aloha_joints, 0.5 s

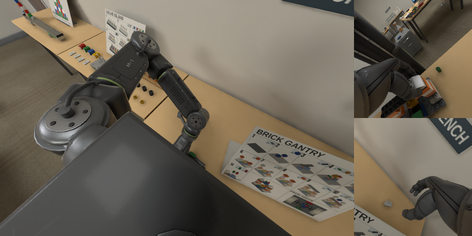R joints 101 75 -89 114 78 -67 32, 511 -310 1126, 0 0 -100, 98 18 0, 44, tips 13 11 104, 20 67 105, 6 67 105, -8 34 55, -18 33 50. L joints 83 34 -121 128 102 -67 -97, 210 116 882, 0 1 -100, 100 -4 -1, 26, tips 13 -18 105, 20 -57 105, 5 -57 104, -9 -35 47, -18 -35 43. Torso joints 773. Base. Camera 104 38 1425, 38 29 -88, 61 -79 0
[1.440, 0.601, -2.112, 2.239, 1.781, -1.168, -1.690, 0.32, 0.013, -0.018, 0.105, 0.020, -0.057, 0.105, 0.005, -0.057, 0.104, -0.009, -0.035, 0.047, -0.018, -0.035, 0.043, 1.758, 1.306, -1.555, 1.986, 1.368, -1.171, 0.552, 0.54, 0.013, 0.011, 0.104, 0.020, 0.067, 0.105, 0.006, 0.067, 0.105, -0.008, 0.034, 0.055, -0.018, 0.033, 0.050, 0.773, 0.000, 0.000, 0.000]

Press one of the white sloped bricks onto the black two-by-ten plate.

[1.436, 0.602, -2.114, 2.233, 1.778, -1.167, -1.697, 0.15, 0.013, -0.017, 0.105, 0.020, -0.056, 0.105, 0.005, -0.056, 0.105, -0.009, -0.035, 0.047, -0.018, -0.035, 0.043, 1.774, 1.297, -1.538, 1.911, 1.418, -1.184, 0.436, 0.66, 0.013, 0.006, 0.104, 0.020, 0.072, 0.105, 0.006, 0.072, 0.105, -0.008, 0.034, 0.055, -0.018, 0.033, 0.049, 0.772, 0.000, 0.000, 0.000]
